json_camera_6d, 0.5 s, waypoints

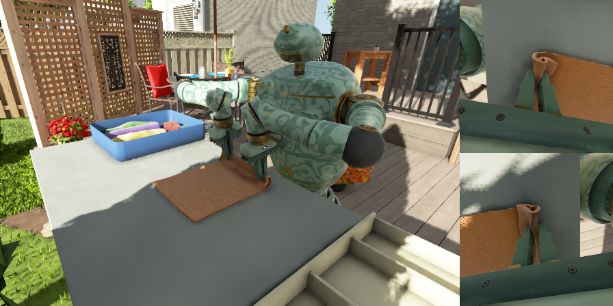R -5 8 986, 13 87 47, 76 -39 53, 10. L 101 69 845, 12 88 47, -81 36 -46, 8. Base. Camera 1232, 1 -92 -39
{"right": {"position": [-0.005, 0.008, 0.986], "rotation": [-0.643, -0.289, 0.709, 0.755, -0.392, 0.525], "gripper": 0.010}, "left": {"position": [0.101, 0.069, 0.845], "rotation": [0.573, 0.320, -0.754, -0.810, 0.361, -0.462], "gripper": 0.008}, "base": [0.000, 0.000, 0.000]}

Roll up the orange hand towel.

{"right": {"position": [-0.012, 0.008, 0.980], "rotation": [-0.635, -0.260, 0.727, 0.691, -0.613, 0.383], "gripper": 0.006}, "left": {"position": [0.093, 0.068, 0.839], "rotation": [0.576, 0.306, -0.758, -0.740, 0.590, -0.325], "gripper": 0.004}, "base": [0.000, 0.000, 0.000]}
